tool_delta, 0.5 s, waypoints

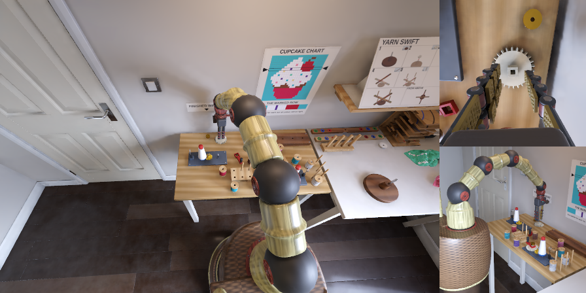R 8 909 731, 0 100 1, -14 -1 99, 37. Base. Camera 977, 0 82 57, 100 0 0

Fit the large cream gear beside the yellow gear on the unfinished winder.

R499501533500500499471 B500500500
